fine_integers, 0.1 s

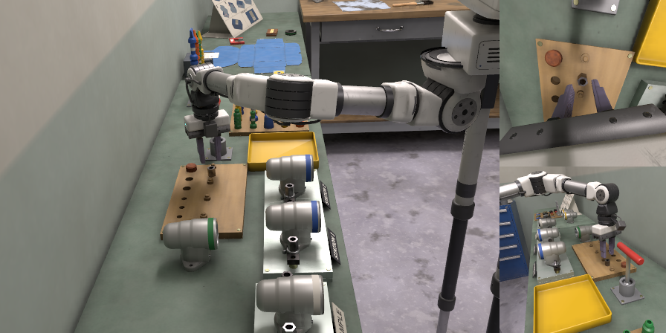R 790 -194 75, 0 -1 -100, -94 -35 0, 32. Base. Camera 600 1145 746, 6 -88 -46, -100 -4 -5
79011,-19420,7481,25771,-17819,74,3207,0,0,0

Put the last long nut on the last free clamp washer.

78995,-19321,6981,25764,-17839,102,3207,-3,-12,0
